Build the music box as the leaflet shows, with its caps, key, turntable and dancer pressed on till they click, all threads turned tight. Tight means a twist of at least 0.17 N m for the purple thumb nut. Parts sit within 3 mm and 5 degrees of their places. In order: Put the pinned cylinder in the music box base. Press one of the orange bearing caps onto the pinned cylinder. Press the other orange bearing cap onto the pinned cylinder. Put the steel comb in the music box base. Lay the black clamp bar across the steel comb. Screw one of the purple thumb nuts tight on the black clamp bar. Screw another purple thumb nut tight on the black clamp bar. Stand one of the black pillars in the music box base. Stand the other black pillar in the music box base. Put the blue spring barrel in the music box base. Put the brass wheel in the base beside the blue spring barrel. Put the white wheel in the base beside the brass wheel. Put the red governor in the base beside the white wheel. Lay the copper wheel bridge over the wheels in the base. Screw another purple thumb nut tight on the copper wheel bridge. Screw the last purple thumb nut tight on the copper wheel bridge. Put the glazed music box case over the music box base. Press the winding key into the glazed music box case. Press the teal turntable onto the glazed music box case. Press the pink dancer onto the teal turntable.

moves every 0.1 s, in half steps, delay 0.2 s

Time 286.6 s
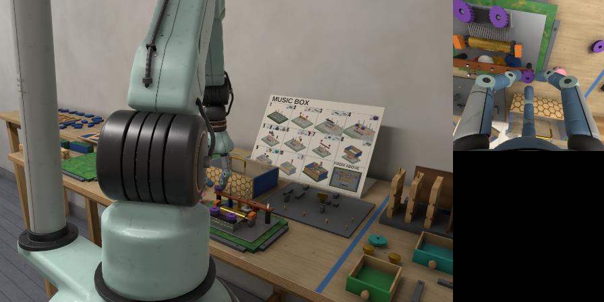C517 R496594477505600498440505580027t500478646i517512646m482511645e489467420

R500506498497392506500
R500510498501390510500i501500500
R500512498503390508500
R502512498503390506500
R500508500501392504500
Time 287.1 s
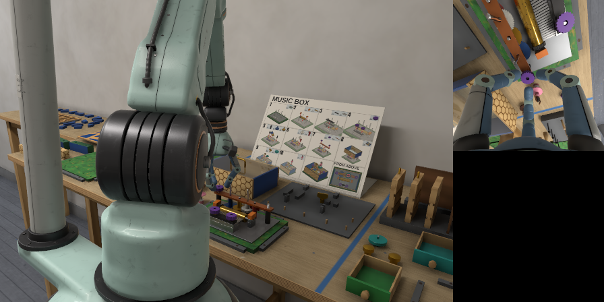C517 R496595477503600499400503492031t500476646i520512647m480512646e489467420

R500504500500400502500
R500502500500436500500
R500500498500476500500
hold
hold
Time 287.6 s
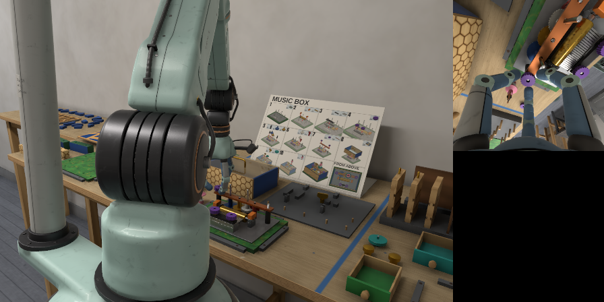C517 R496597477500600501442500418031t500476646i521512646m480512646e491468421

Rt500504500i496498500m503498500
R500500502500502500500
Rt500504500m503498500
R500500500500502500500t500499500i496498500m503498500
R500500498500504500500i496498500m503498500
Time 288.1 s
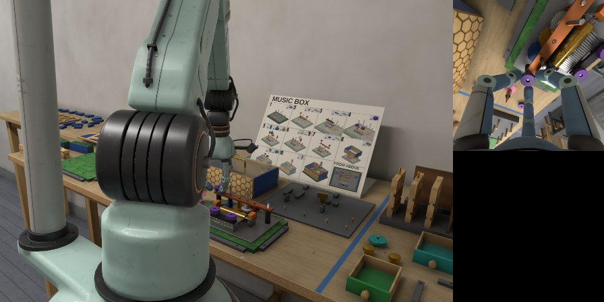C517 R496597477500600501443500418026t500479646i518510646m482511646e491468421

R500500500500510500500i498499500m503498500
R500500500500546500500i501500500m504498500
R500500502500586500500t500501500i498499499m501499500
R500500502499606496500t500506498i490495496m507495496
R500500502497608494500t500513495i483490491m514490491
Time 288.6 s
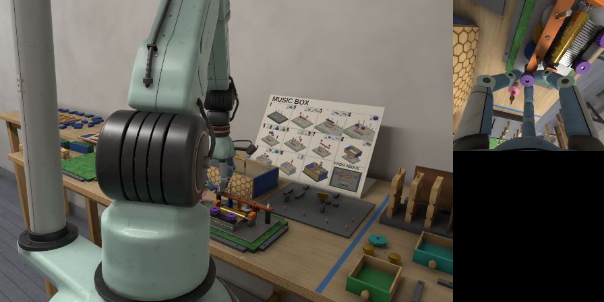C517 R496597476500600501425500434023t500478646i517509647m485510647e491468420

R498500502497610492500t500517492i478488486m520487486
R500500504499608490500i479489487
R502500502501608492500
R502498500505608495500m518487488
R502498500506610497500
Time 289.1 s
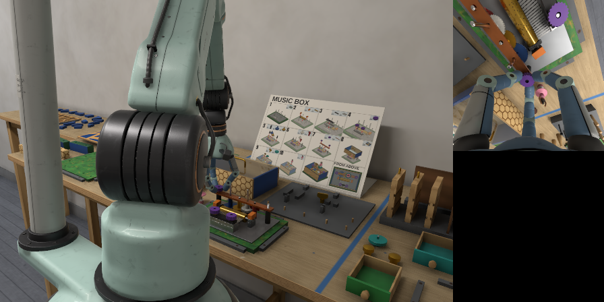C517 R496597477505600497407506537018t500480646i514507646m487510645e489469422

R502500500506610497500
R502500498506608501500
R502498498507610505500
R502498496507610505500
R502498496505610505500i481489488m517486488
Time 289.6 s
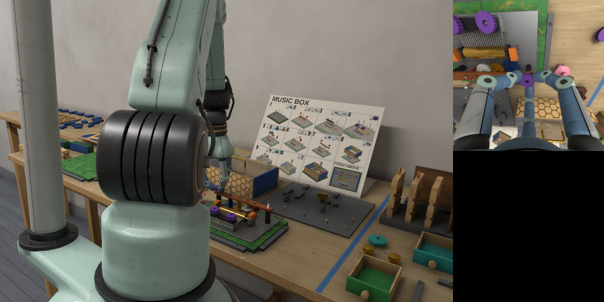C517 R496597477502600499483502599018t500480646i513508646m487510645e490469422

R500498496504610502500
R500498496502602502500
R498498498500564500500
R498498498500524500500
hold
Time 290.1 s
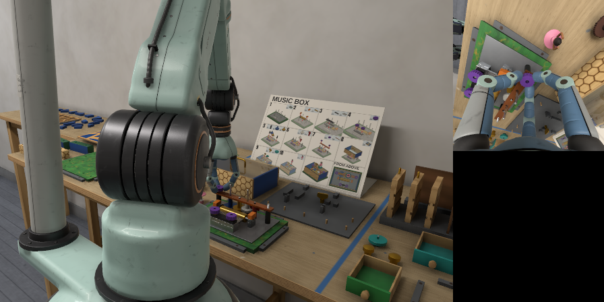C517 R497597477500600501565499576018t500481646i513508646m487510646e491468421

hold
R498498498500498500500t500508497i490494495m509492495
R498498498500496500500t500499500i499500500m501500500
Rt500498500i502501500m498501500
R498500498500490500500t500496500i503502500m497501500
R498500500500452500500
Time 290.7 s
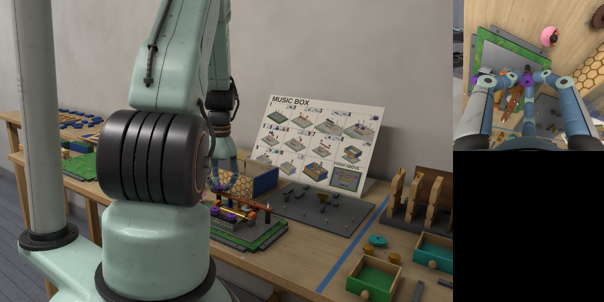C517 R497597477500600501566499575020t500480646i514508646m486510646e491468421

R498498500500412500500t500500499
R498494500498394498500t500502500
R498490500495392495500
R498488502493390495500
R498488502491390495500
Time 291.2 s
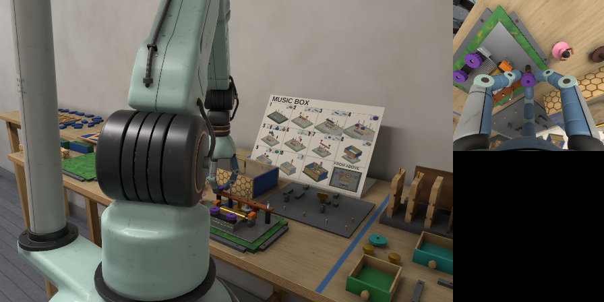C517 R496597477500600501518499598026t500478645i517510646m483511646e490468420

R500492500492390497500t500499500i503501500m498501500
R500496500494394501500t500498501m497501500
R500500500494392503500
R500502500496390503500i502501500m498500500
R500506498497392506500t500499500
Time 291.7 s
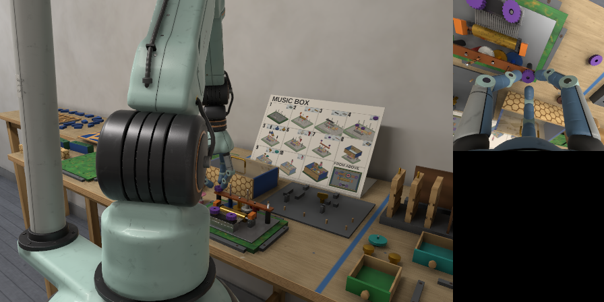C517 R496594477505600497426506567028t500478646i519511646m481512646e489467420

R500510496499392508500
R500512498503392510500
R500512498503390508500
R502508498503390504500
R500504500502400502500
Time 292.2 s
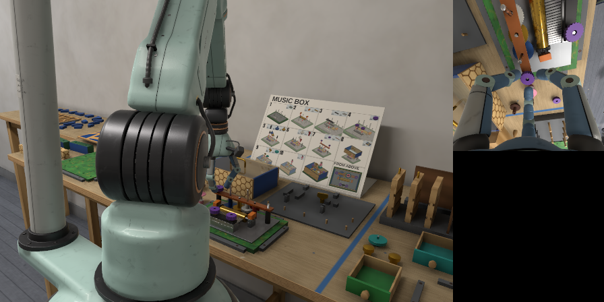C517 R496596477502600500404501473031t500476646i521512646m480512646e490467420

R500500500500434500500
hold
hold
hold
Rt500505500i496498500m504498500
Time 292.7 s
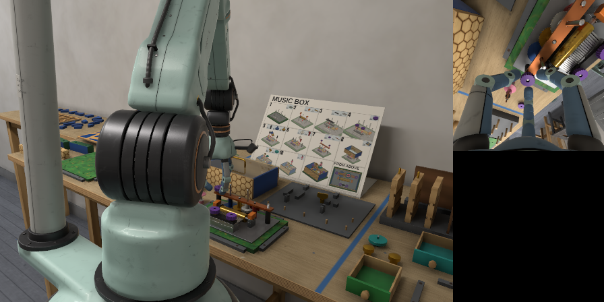C517 R496597476500600501444501417032t500476646i521512646m480512646e491468420

R500500500500502500500
Rm504498500
R500500500500502500500t500499500i496498500m504497500
R500500500500502500500i496498500m504497500
R500500500500510500500i496498500m504497500
R500500500500546500500t500504498i497498498m503498498
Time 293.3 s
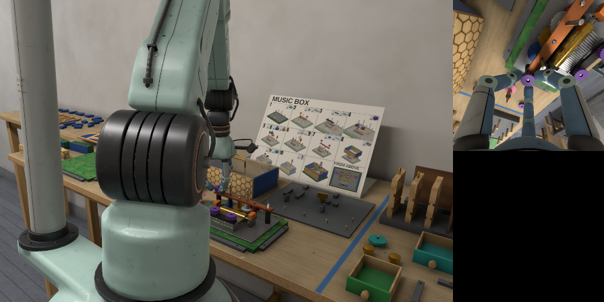C517 R496597477500600501443501418024t500479647i517510646m484510646e491468420

R500502500500586500500t500511496i489494494m511494494
R500502502499604496500t500517493i481490488m518489488
R498500502497610494500t500517492i479489487m521487486
R498500502497610492500
R498498502499610492500m519486487
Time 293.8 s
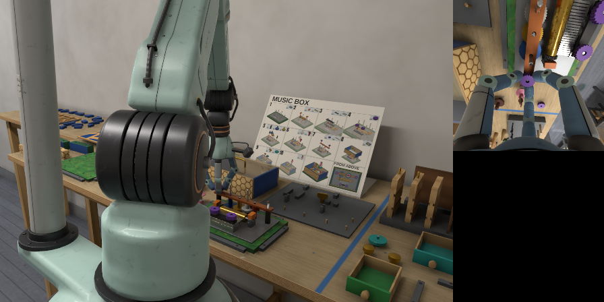C517 R496597477502600500405502468019t500481646i515508646m486510646e490468421

R500498502501608492500i480490488
R500500500503610494500
R500498500504610497500
R500498500506610497500
R502498498508610501500
